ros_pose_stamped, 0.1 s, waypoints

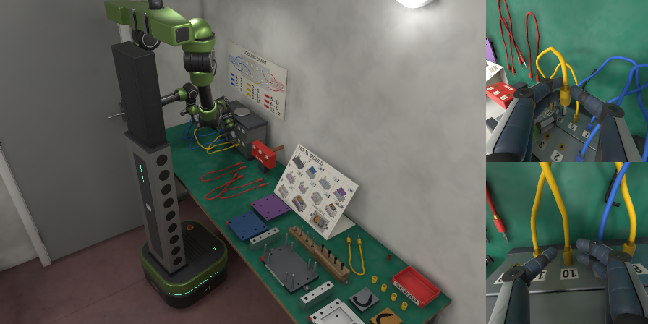R 436 7 911, 7 -1 -100, 17 98 0, 28, tips 0 -23 146, 12 22 147, -12 22 146. L 298 136 996, -1 -48 -88, 15 86 -48, 7, tips 0 11 144, 12 -12 147, -12 -14 147. Base. Camera -858 -1530 2150, 55 61 -57, 74 -68 -1
right_pose: {position: {x: 0.4363, y: 0.0073, z: 0.9109}, orientation: {x: 0.087, y: 0.996, z: -0.004, w: 0.036}}
right_gripper: {position: 0.0283}
right_thumb: {thumb_x: 0.0000, thumb_y: -0.0233, thumb_z: 0.1457}
right_index: {index_x: 0.0115, index_y: 0.0220, index_z: 0.1466}
right_middle: {middle_x: -0.0115, middle_y: 0.0221, middle_z: 0.1461}
left_pose: {position: {x: 0.2979, y: 0.1360, z: 0.9960}, orientation: {x: 0.076, y: 0.965, z: -0.249, w: 0.017}}
left_gripper: {position: 0.0073}
left_thumb: {thumb_x: 0.0000, thumb_y: 0.0115, thumb_z: 0.1439}
left_index: {index_x: 0.0115, index_y: -0.0116, index_z: 0.1473}
left_middle: {middle_x: -0.0115, middle_y: -0.0144, middle_z: 0.1469}
base: {forward: 0.0000, left: 0.0000, turn_left: 0.000}

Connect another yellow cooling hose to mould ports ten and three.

right_pose: {position: {x: 0.4169, y: -0.0041, z: 0.9275}, orientation: {x: 0.087, y: 0.996, z: -0.005, w: 0.036}}
right_gripper: {position: 0.0284}
right_thumb: {thumb_x: 0.0000, thumb_y: -0.0236, thumb_z: 0.1451}
right_index: {index_x: 0.0115, index_y: 0.0228, index_z: 0.1469}
right_middle: {middle_x: -0.0115, middle_y: 0.0227, middle_z: 0.1462}
left_pose: {position: {x: 0.2975, y: 0.1365, z: 0.9956}, orientation: {x: 0.076, y: 0.964, z: -0.253, w: 0.015}}
left_gripper: {position: 0.0000}
left_thumb: {thumb_x: 0.0000, thumb_y: -0.0085, thumb_z: 0.1339}
left_index: {index_x: 0.0115, index_y: 0.0074, index_z: 0.1383}
left_middle: {middle_x: -0.0115, middle_y: 0.0045, middle_z: 0.1390}
base: {forward: -0.0002, left: 0.0003, turn_left: 0.000}
